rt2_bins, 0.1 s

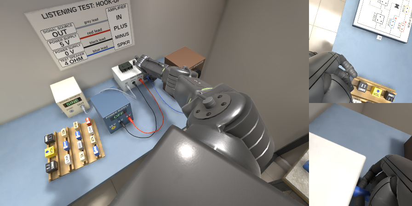R 544 -587 834, 40 9 -91, -39 -88 -26, 2, tips 11 28 89, 16 47 92, 5 38 53, -9 36 47, -18 35 43. L 478 154 1080, 69 -57 -45, 11 -52 85, 31, tips 12 -9 91, 13 -70 92, 5 -36 62, -8 -34 56, -18 -32 50. Base. Head -53 52. Camera 94 -60 1473, 37 -49 -79, -80 -60 0

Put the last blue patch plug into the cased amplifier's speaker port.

0 128 128 128 128 128 128 255 128 128 128 128 128 128 128 128 128 128 128 128 128 128 128 128 128 128 128 128 128 156 128 128 128 128 128 128 128 128 128 128 128 128 128 128 128 128 128 128 128 128
